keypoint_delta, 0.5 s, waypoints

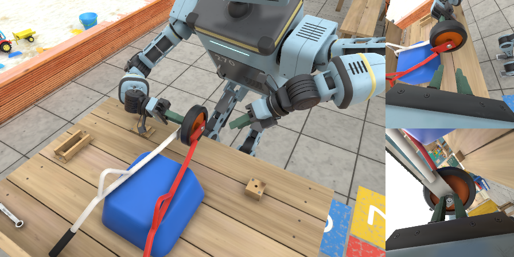R -32 625 672, 87 1 -50, 22 89 40, 20. L 132 562 589, -69 70 18, 66 51 54, 30. Base. Camera 758, 0 70 71, 100 0 0

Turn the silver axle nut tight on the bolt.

R500500500502512505497489495 L500500500 B500500500
